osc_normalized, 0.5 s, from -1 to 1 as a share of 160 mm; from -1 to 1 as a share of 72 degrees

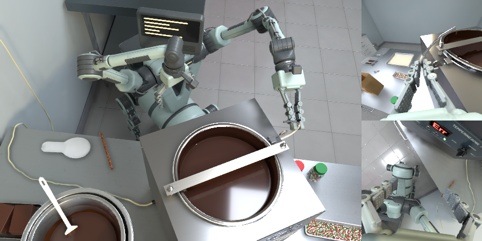R 355 -215 1254, 0 0 -100, 0 -100 0, 116. L 723 -38 1377, 80 -46 -38, -45 -88 13, 9. Camera 891 -621 2200, -40 33 -85, 62 79 1

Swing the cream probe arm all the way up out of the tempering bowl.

[0.000, 0.000, 0.000, 0.000, 0.000, 0.000, -1.00, 0.003, 0.005, -0.112, -0.149, 0.084, 0.068, 0.86]
